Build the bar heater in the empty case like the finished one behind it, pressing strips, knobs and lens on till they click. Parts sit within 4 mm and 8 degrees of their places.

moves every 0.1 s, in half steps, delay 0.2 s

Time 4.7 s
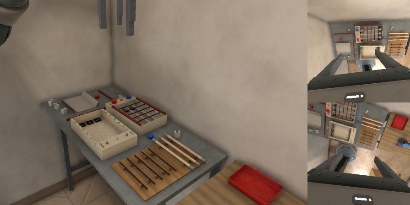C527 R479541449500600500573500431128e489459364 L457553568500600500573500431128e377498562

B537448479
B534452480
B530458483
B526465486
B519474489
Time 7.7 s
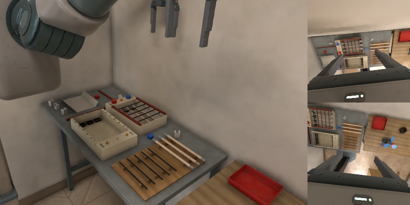C527 R527541428500600500565500424128e524459344 L514564551499600496572498430128e429508557

L458604519490472500500e462592532
L451612520490470500500e459598532
Re505500509 L446618519491466502500e449604529
L439622520491464502500e439606527
L432624518491462502500e434606524
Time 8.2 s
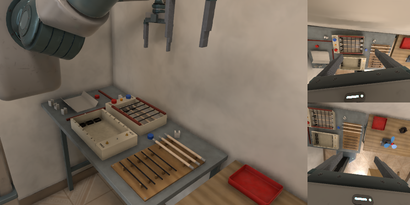C527 R526541428500600500565500424128e524460343 L507585555500599490584494446128e420527564

L423626517491460502500e423610520
L416626515493458504500e421608514
L411624514493456504500e411606509
L405622514495456504500e407600504
L399618513497456505500e401592499
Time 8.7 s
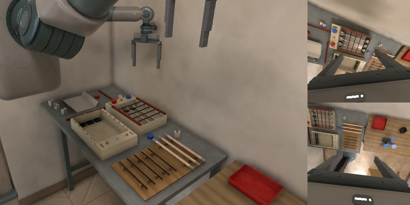C527 R526541428500600500565500424128e525460343 L492612559502599484596494472128e403549569

L392612511499454506500e397586495
L388604512499454506500e393576490
L384598511501454507500e390568487
L382590512502456506500e392558483
L383582509504458507500e392550480
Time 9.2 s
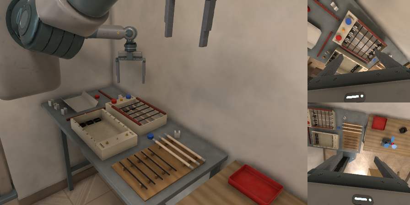C527 R526541428500600500565500424128e525460344 L471636562504599483600497505128e380567568

L383572509505458506500e396542478
L386562506506460508500e398532478
L389554507508462506500e404522478
L394546507508466506500e411514478
L399538506508468506500e417508478
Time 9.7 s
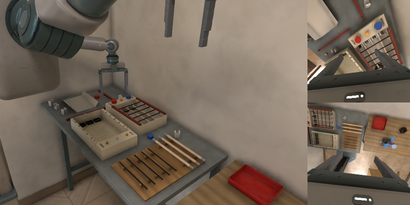C527 R526541428500600500565500424128e525460344 L446652564504599488593501536128e357575564

L406530505508472506500e425504479
L414524503509474505500e432498481
L422518503508478504500e439494483
L432514502508480504500e450492487
L440510503505484503500e456494487
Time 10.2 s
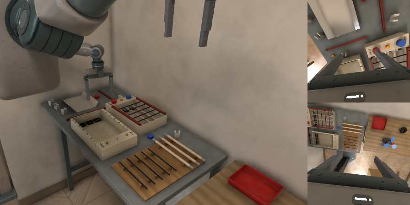C527 R526541428500600500565500424128e525459344 L426660566502600495583501555128e341575560

L450506502505486503500
L460504499504490502500
L469502500504492502500
L479500499
L489500499501496502500
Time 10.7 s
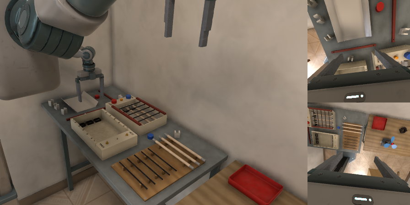C527 R526541428500600500565500424128e525460344 L415662567501600499577500564128e332573558

hold
hold
hold
hold
hold
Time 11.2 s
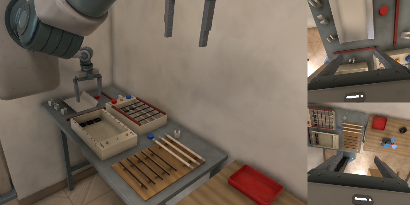C527 R526541428500600500565500424128e525460344 L413663567500600500575500566128e332573558

L497496497
hold
L497496497
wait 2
L488500510500500500496
L473504527500500500486
L451510551
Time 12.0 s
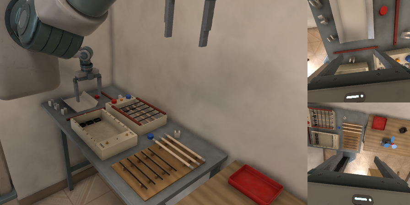C527 R526541428500600500565500424128e525460344 L413662567500600500575500566124e331572558

L434516571502500499486
L420522585
L413526593
L418532589
L427534578
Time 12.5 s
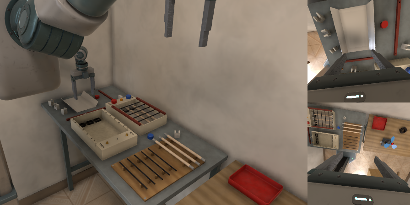C527 R526541428500600500565500424128e525460344 L400666582500600500575500566100e325566558

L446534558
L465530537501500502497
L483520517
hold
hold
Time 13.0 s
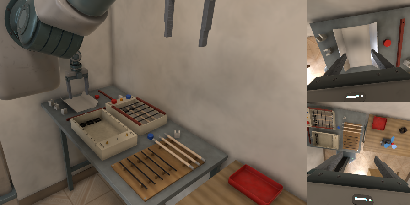C527 R526541428500600500565500424128e525460344 L389673594500600500575500566097e323566557

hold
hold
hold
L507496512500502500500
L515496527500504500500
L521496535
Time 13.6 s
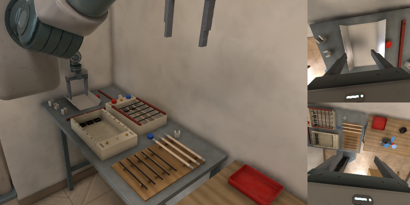C527 R526541428500600500565500424128e525460344 L389674595500600500576500565097e324566557

L520498533500504500500
L514498523
hold
hold
hold
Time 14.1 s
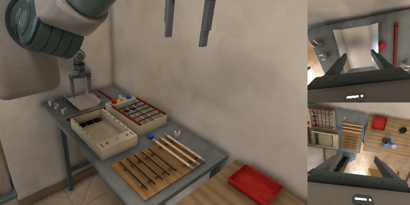C527 R526541428500600500565500424128e525460344 L392674601500600500577500564097e329569558

hold
hold
L499514498
L497530500502502499500
L496542498
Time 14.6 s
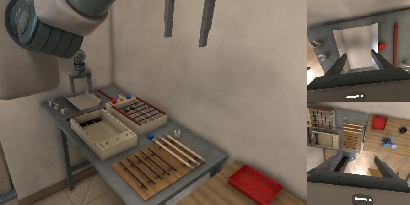C527 R526541428500600500565500424128e525460344 L392674601500600500577500564097e329569558

L497544500
L497540497500500500500
L499534498
L499520498
L500510497500500500529
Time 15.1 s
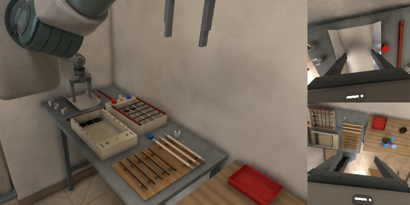C527 R526541428500600500565500424128e525460344 L392683601500600500578500563097e331574557

hold
hold
L499494498
L499490498
L499474498
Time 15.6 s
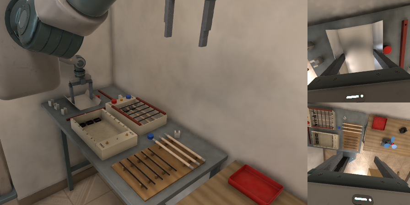C527 R526541428500600500565500424128e525460344 L392685601500600500578500563114e332575557

L500456497
L502426496
L505404488
L517394465
L533400436
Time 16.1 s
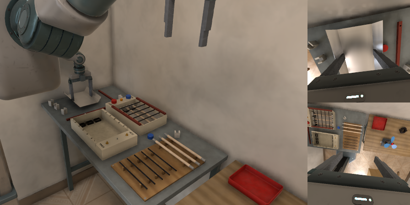C527 R526541428500600500565500424128e525460344 L392672600500600500578500563114e328569558

L548424408500498500500
L557448390
L564472379
L566486375
L567494374
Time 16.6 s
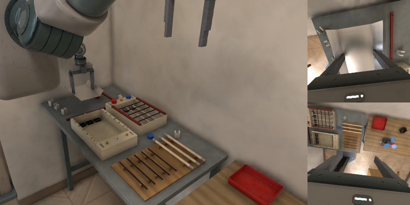C527 R526541428500600500565500424128e525460344 L401660583500600501577499564114e325564559

L566498375500500500500
L567498374
L566498375
L567496377500498500500
L567498377
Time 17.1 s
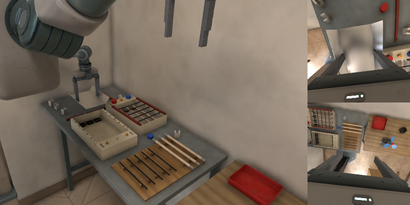C527 R526541428500600500565500424128e525460344 L415660557500600501577499564114e332574558

L567498374
L566498375
L566500375
L565504378500500500500
L560516385
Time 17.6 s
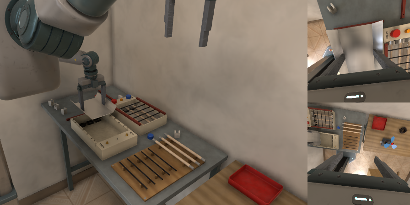C527 R526541428500600500565500424128e525460344 L429660531500600501576499565114e348589553

L553530401e578574450
L535546432
L518558462
L503558485500500500500
L499548496
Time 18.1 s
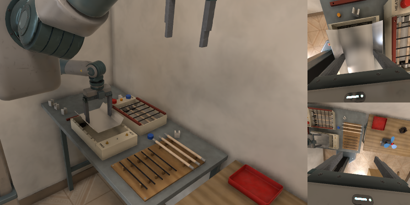C527 R527541428500600500565500424128e525460344 L439667513499600501576500565114e361603545

L499530498
L499514498
hold
hold
hold
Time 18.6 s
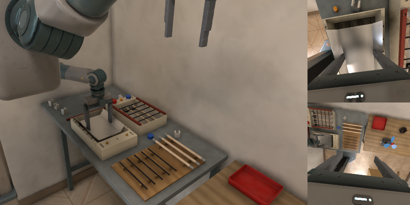C527 R526541428500600500565500424128e525460344 L439674512499600502576500565114e361605543

hold
hold
hold
hold
L498496501
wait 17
L497512500
L496526501
L496536501
